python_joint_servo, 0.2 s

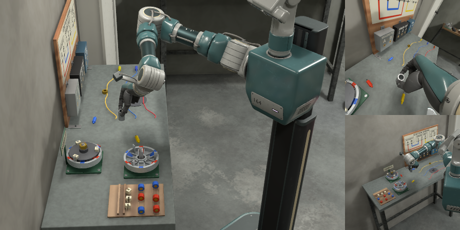R joints 118 66 -120 124 -109 115 -7, 430 -359 117, 32 -16 -94, -43 -90 1, 9, tips 15 29 124, 15 62 125, 6 45 63, -10 43 56, -22 42 51. Torso joints 631. Base. Camera 1256 846 1063, -55 -62 -55, -75 66 1
arm.servo_j([2.062, 1.158, -2.097, 2.171, -1.894, 2.009, -0.121])
arm.gripper.move(0.009)
arm.move_thumb(0.015, 0.029, 0.124)
arm.move_index(0.015, 0.062, 0.125)
arm.move_middle(0.006, 0.045, 0.063)
arm.move_ring(-0.010, 0.043, 0.056)
arm.move_little(-0.022, 0.042, 0.051)
torso.move(0.631)
base.move(0.000, 0.000, 0.000)

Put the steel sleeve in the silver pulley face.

arm.servo_j([2.096, 0.934, -2.122, 2.117, -1.716, 1.968, 0.034])
arm.gripper.move(0.000)
arm.move_thumb(0.017, 0.046, 0.118)
arm.move_index(0.018, 0.045, 0.119)
arm.move_ring(-0.011, 0.043, 0.056)
arm.move_little(-0.021, 0.041, 0.051)
base.move(0.000, 0.000, -0.001)
